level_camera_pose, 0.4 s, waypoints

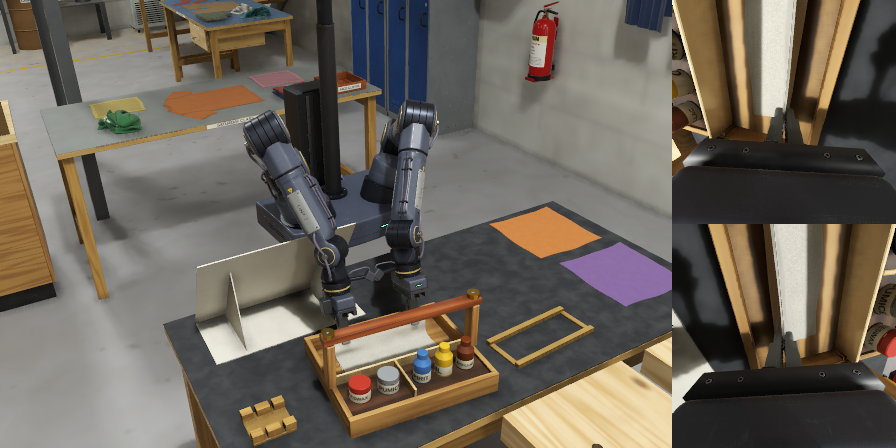R -22 1001 1255, 10 96 -26, 35 -28 -90, 3. L 153 1001 1323, 10 96 -26, -34 28 90, 3. Base. Camera 1060, -2 48 88, 100 4 0
R494750564510596474535472410003 L538750581510596474466528590003 B500500500

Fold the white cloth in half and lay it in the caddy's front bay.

R494754565510596474535472410004 L538754581510596474466528590005
